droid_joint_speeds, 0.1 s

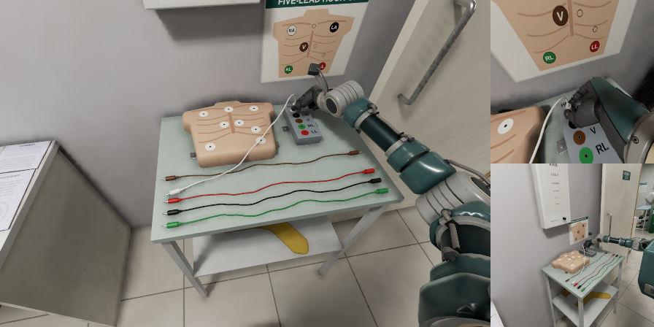R joints 52 49 -48 75 48 -42 74, 741 -299 57, 42 51 -75, 79 -61 2, 2, tips 17 34 124, 16 59 125, 7 45 63, -10 43 56, -22 42 51. Torso joints 612. Base. Head -10 50. Camera 130 -18 529, 63 -11 -77, -17 -99 0

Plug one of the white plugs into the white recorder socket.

[0.00, 0.00, 0.00, 0.00, 0.00, 0.00, 0.00, 0.93, 0.003, -0.014, 0.001, 0.000, 0.000, 0.000, 0.000, 0.000, 0.000, 0.000, 0.000, 0.000, 0.000, 0.000, 0.000, 0.000, 0.000, 0.000, 0.00, 0.00, 0.00]
